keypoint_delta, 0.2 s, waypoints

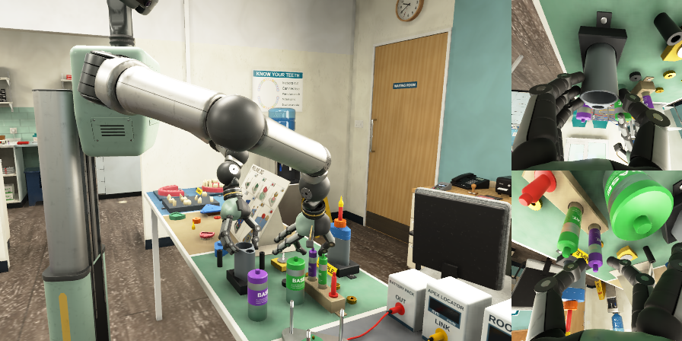R 161 401 964, 7 90 43, -99 0 16, 31, tips 0 -25 145, 23 102 129, 0 23 147, -23 102 129. L -40 410 1015, 19 87 -45, 91 1 40, 56, tips 0 42 145, 23 -27 147, 0 -32 147, -23 -27 147. Base. Camera 525, 0 17 98, 100 0 0

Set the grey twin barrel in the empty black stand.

R500500499491500502508500499t500505500i500501500m500495500r500501500 L500487500515499507484499493t500510500i500487500m500490500r500485499 B500500500
